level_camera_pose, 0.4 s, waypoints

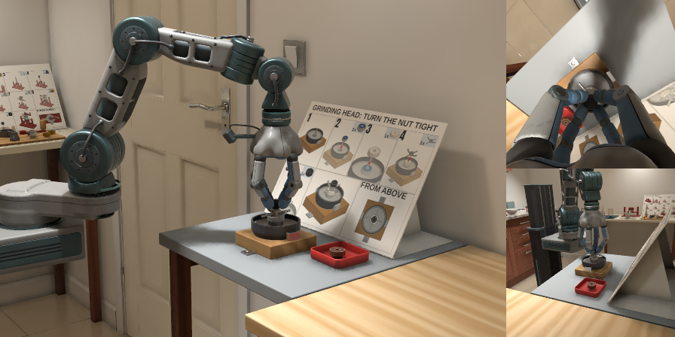R 48 418 1532, 0 100 0, 71 0 70, 20, tips 0 -19 157, 19 0 157, 0 20 157, -19 0 157. Base. Camera 523, 0 22 97, 100 0 0
R512605633500600500571500570020t500500500i500500500m500500500r500500500 B500500500

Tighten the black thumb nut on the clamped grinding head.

R512605633500600500599500488005t500515493i477500488m500480489r522500488
